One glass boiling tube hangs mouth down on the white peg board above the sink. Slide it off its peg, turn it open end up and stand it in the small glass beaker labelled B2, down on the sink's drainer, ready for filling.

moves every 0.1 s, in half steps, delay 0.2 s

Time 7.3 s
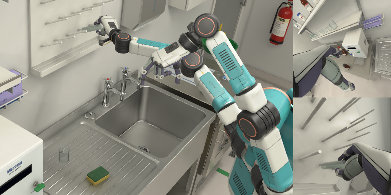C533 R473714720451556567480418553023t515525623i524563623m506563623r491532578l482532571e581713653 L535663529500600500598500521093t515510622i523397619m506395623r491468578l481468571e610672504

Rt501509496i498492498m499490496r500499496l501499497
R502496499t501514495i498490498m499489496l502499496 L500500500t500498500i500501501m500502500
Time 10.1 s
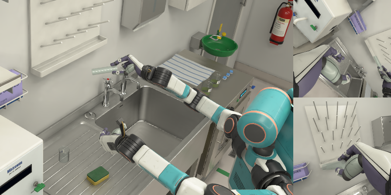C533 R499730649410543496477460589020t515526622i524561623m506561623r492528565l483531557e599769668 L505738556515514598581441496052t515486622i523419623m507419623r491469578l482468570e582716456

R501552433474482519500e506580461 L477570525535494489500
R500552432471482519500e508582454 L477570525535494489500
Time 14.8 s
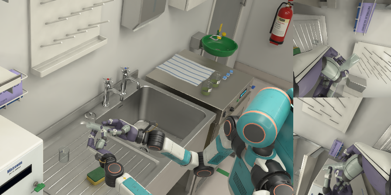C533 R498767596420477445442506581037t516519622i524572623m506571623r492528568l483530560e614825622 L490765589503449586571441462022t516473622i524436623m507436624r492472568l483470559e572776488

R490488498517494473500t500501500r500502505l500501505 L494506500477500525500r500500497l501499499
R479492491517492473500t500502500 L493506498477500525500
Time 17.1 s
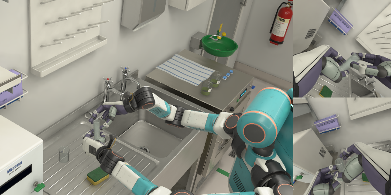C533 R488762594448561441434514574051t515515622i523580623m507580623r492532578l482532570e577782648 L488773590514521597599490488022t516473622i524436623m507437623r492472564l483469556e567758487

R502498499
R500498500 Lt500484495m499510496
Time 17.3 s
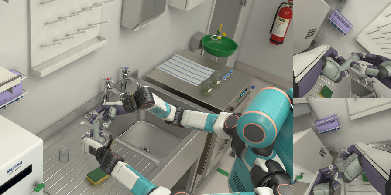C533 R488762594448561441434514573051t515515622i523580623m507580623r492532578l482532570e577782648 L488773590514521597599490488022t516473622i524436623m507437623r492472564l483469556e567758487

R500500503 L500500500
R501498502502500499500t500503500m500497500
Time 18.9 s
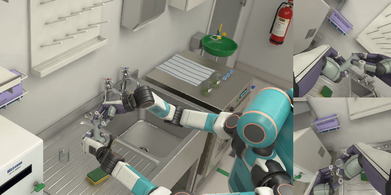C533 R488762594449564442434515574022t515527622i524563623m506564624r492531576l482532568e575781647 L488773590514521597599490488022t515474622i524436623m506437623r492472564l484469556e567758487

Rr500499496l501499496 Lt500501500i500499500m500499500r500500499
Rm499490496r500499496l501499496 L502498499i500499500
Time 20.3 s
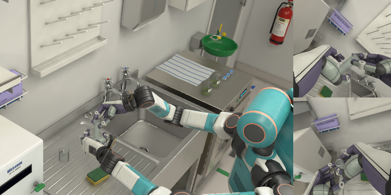C533 R488762594449564442434515574021t515527622i524563623m507563623r492528565l483531557e575781647 L488773590514521597599490488052t515486622i524419623m506419623r492469578l482468570e567758487

R502502509 L501496492
R501508520 L500494482
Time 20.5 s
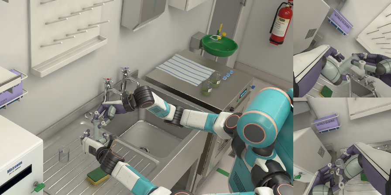C533 R488762594449564442434515574021t515527622i524563623m506563623r493528564l483530557e575781647 L488773590514521597599490488052t515486622i524419623m506419623r492469578l482468570e567758487

R500516537 L497492466499500498500
R498522554e538494536 L497488450
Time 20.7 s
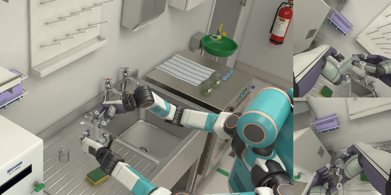C533 R488762596449564442434515574021t515527622i524563623m506563623r493528564l483530557e576781648 L488773589514521597599490488052t515486622i524419623m506419623r492469578l482468570e567758487

R496532564502504499500 L504484439495504494500
R493540569502508496500 L514482436488510486500e505456454
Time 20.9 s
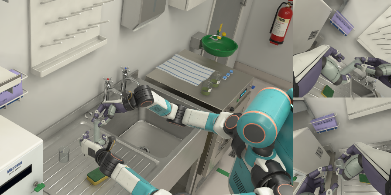C533 R488765600449564442434515574021t515527622i524563623m506563623r493528564l483530557e579781650 L487772584514522597599489488052t515486622i524419623m506419623r492469578l482468570e568757484

R487548571503512495500 L522484439483514480500
R481558574505516493500 L530486446484514477500
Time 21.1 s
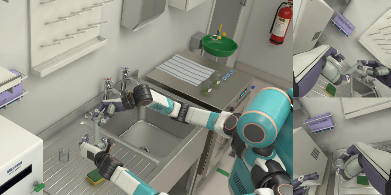C533 R487769608449565443436515575021t515527622i524563623m506563623r493528564l483530557e583780655 L488770578517524596598486487052t515486622i524419623m506419623r492469578l482468570e568755479

R475566573504520492500 L532488455484514477500
R472568576505524491500 L525490461483514480500
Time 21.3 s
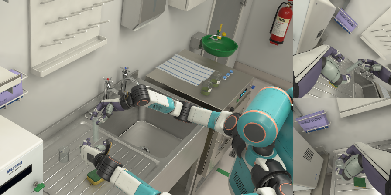C533 R485775615448566447440515578021t515527622i524563623m506563623r493528564l483530557e587780657 L491769571523528593596477483052t515486622i524419623m506419623r492469578l482468570e569749474

R471568577507524489500m499488495 L520492470487512485500
R471568574505522491500 L515494477491508489500
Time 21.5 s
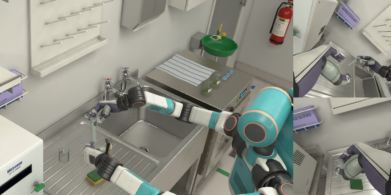C533 R482782624446569452447516583021t515527622i524563623m506563623r493528564l483530557e589781658 L495768566530531590593468480052t515486622i524419623m506419623r492469578l482468570e570745470

R472568573506522492500 L510496487495504494500
R472568573508524491500 L503498495497502497500
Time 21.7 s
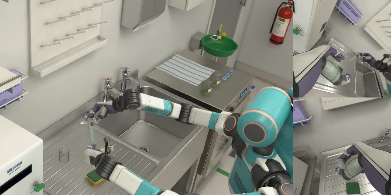C533 R478790633445572458455517588021t515527622i524563623m506563623r493528564l483530557e589782657 L497767563536533587590462478052t515486622i524419623m506419623r492469578l482468570e570742470

R473564567505522491500 L502498499
R473558562504520492500
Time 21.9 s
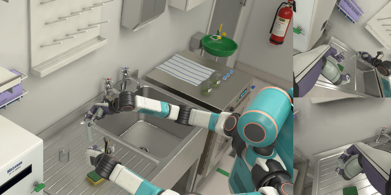C533 R475798641444575464463516591021t515527622i524563623m506563623r493528564l483530557e588784656 L497767562537534586589460478052t515486622i524419623m506419623r492469578l482468570e571741469

R480548551505518493500
R486532536505512496500e483500489
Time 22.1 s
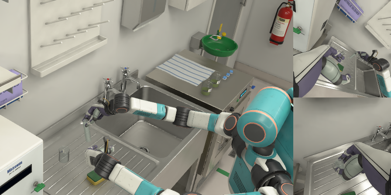C533 R472805649444577470471516594021t515527622i524563623m506563623r493528564l483530557e586785653 L497767562538534586589460477052t515486622i524419623m506419623r492469578l482468570e571741469

R493518519503506497500
R498504510502504499500
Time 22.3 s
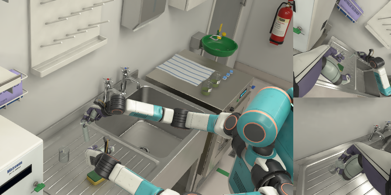C533 R470810654445579474477515596021t515527622i524563623m506563623r493528564l483530557e584786651 L497767562537534586589460477052t515486622i524419623m506419623r492469578l482468570e571740469

hold
hold
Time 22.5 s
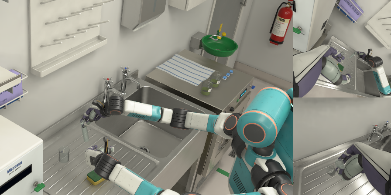C533 R469812656445580476478514597021t515527622i524563623m506563623r493528564l483530557e583786651 L497767562537534586589460477052t515486622i524419623m506419623r492469578l482468570e571741469

hold
R502504499e499518490 L501506502e500518500
R502516499e494556468 L501518502e499558498
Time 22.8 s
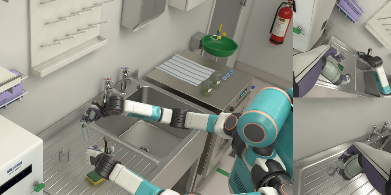C533 R469812656445580476479514597021t515527622i524563623m506563623r493528564l483530557e582786650 L497767561537534586589460477052t515486622i524419623m506419623r492469578l482468570e571741469

R499530498e490584451 L502532499e498590501
R499536498e486588443 L500536497e498594504
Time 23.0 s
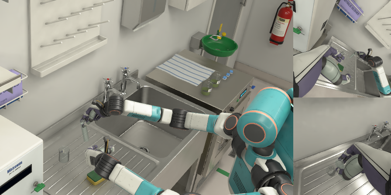C533 R469812656445580476479514597021t515527622i524563623m506563623r493528564l483530557e582787649 L497767562537534586589460477052t515486622i524419623m506419623r492469578l482468570e570742469

R500528500e485574439 L500526500e499576508
Rt500516496i499494499e485550442 L501510502e499550508
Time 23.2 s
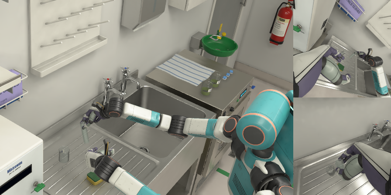C533 R469815656445580476479514597021t515527622i524563623m506563623r493528564l483530557e581796644 L497771562538534586589460477052t515486622i524419623m506419623r492469578l482468570e570752469

R503500500 Le501520504
hold
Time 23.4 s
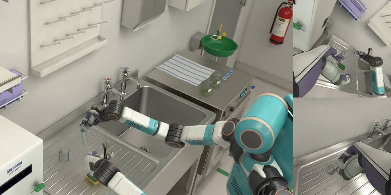C533 R469819656445580476479515597021t515527622i524563623m506563623r493528564l483530557e579805638 L497774562538534586589460477052t515486622i524419623m506419623r492469578l482468570e570761470

L503498500
hold
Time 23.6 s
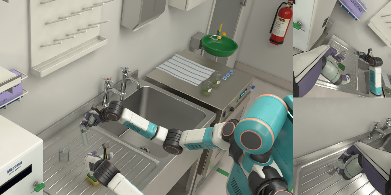C533 R469819656445580476479514597021t515527623i523563623m506563623r493528564l483530557e578808634 L497774561537534586589460477052t515486622i524419623m506419623r492469578l482468570e570763470

R497500500 L500500500
R481502495502500506500 L499502496
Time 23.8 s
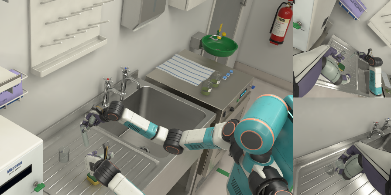C533 R470819656445580476479514597021t515527623i523563623m506563623r493528564l483530557e579807634 L498774562538534586589460477052t515486622i524419623m506419623r492469578l482468570e570763471

R465502496503500513500 L500500497
R445504497507500520500
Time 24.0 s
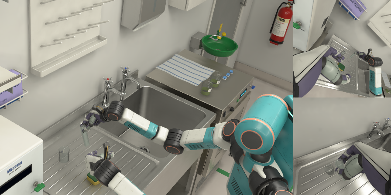C533 R469819656445580476479514597021t515527623i523563623m506563623r493528564l483530557e579807634 L497774562538534586589460477052t515486622i524419623m506419623r492469578l482468570e570763471

R431508498509500526500
R432522500509500526500
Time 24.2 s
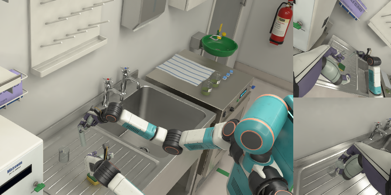C533 R465820656441578477478512597021t515527623i523563623m506563623r493528564l483530557e577807632 L497774561537534586589460477052t515486622i524419623m506419623r492469578l482468570e570763470

R442534499507500523500
R465546498504500515500
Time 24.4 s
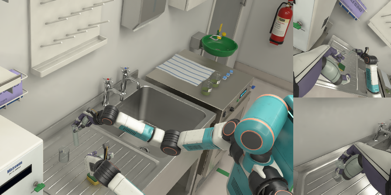C533 R457820655434573480477507597021t515527623i523563623m506563623r493528564l483530557e574806629 L497774562537534586589460477052t515486622i524419623m506419623r492469578l482468570e570763470

R487554497
R499558498500500503500
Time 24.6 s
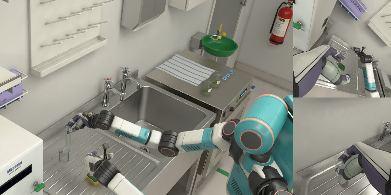C533 R450824656428567481477502597021t515527623i523563623m506563623r493528564l483530557e571805626 L497774562537534586589460477052t515486622i524419623m506419623r492469578l482468570e570763470

R501558502
R501556502
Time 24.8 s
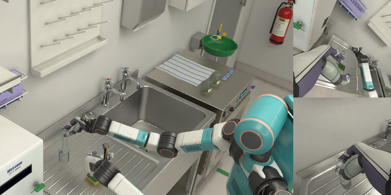C533 R448830655427566482477501597021t515527623i523563623m506563623r493528564l483530557e570806624 L497774562537534586589460477052t515486622i524419623m506419623r492469578l482468570e570763470

R502552499
R502540499
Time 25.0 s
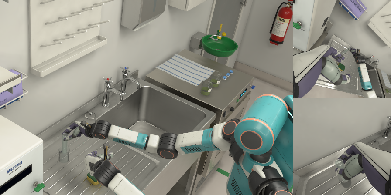C533 R448836655426565481476501597021t515527623i523563623m506563623r493528564l483530557e570806623 L497774562537534586589460477052t515486622i524419623m506419623r492469578l482468570e570763470

R502528499
R500520500
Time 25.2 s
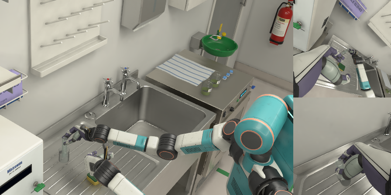C533 R448842655426565481476501597021t515527623i523563623m506563623r493528564l483530557e570807622 L497774562537534586589460477052t515486622i524419623m506419623r492469578l482468570e570763470

R500516500
R502508499
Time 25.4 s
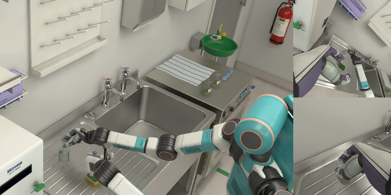C533 R448846655426565481476501597021t515527623i523563623m506563623r493528564l483530557e569806621 L497774562537534586589460477052t515486622i524419623m506419623r492469578l482468570e570763470

hold
R503502500
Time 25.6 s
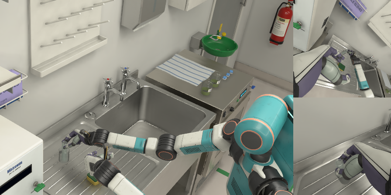C533 R448848655426565482477501597021t515527623i523563623m506563623r493528564l483530557e569806620 L497774562537534586589460477052t515486622i524419623m506419623r492469578l482468570e570763470

hold
Rt499516495m500489495
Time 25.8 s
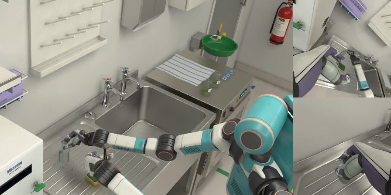C533 R448848655426565481476501597021t515527623i523562623m506563623r493528564l483530557e569806620 L497774561537534586589460477052t515486622i524419623m506419623r492469578l482468570e570763470

Rt499512496i499496499m500492496r499500499
Rt500504499i500499500m500497499r500500499
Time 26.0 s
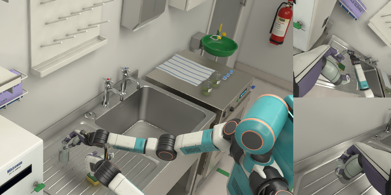C533 R448848655426565481476501597021t515526623i523562623m506563623r493528564l483530557e568806620 L498774561537534586589460477052t515486622i524419623m506419623r492469578l482468570e570763470

R501500502t501500500i500501500m499500500r501500500l501500500
R500498500t500499500m500501500r501500500l501500500
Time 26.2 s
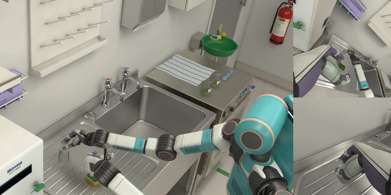C533 R448848655426565481476501597021t515526623i523562623m506563623r492528564l483530557e569806620 L497774561537534586589460477052t515486622i524419623m506419623r492469578l482468570e570763470

R499498498i500501500m500501500r499500500l500500501
R499498496t499500500i500501500m500501500r499500500l499500500 L502498499
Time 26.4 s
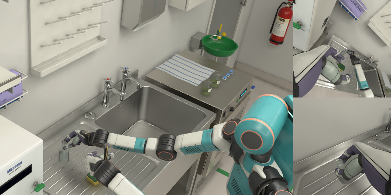C533 R448848655426565481476501597023t516525623i523563623m506563623r493528564l483530557e569806620 L497774562537534586589460477052t515486622i524419623m506419623r492469578l482468570e570763471

R500496497t499498500i500503500m500503500
R506486500t500495500i500508500m500509500r500500503l500500503
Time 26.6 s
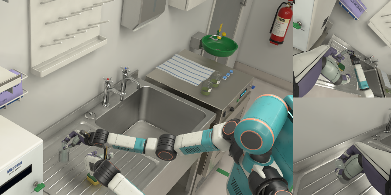C533 R448848655426565482477501597025t516524623i523564623m506564623r493528564l483530556e568806620 L497774562538534586589460477052t515486622i524419623m506419623r492469578l482468570e570763471

R513474503t500493499i500512500m500511500l500501509
R519464505t500492499i500511499m500511499r499502507l500501506
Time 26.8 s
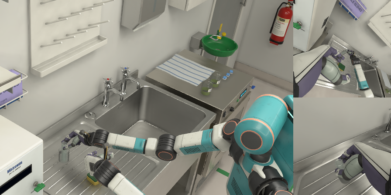C533 R448848655426565481476501597026t515524623i523565623m506565623r492528565l483530556e568806620 L497774562538534586589460477052t515486622i524419623m506419623r492469578l482468570e570763470

R522456505t500491500i500511500m500510500r499501506l500500506
R527446501t500493500i500508500m500508500l500501507
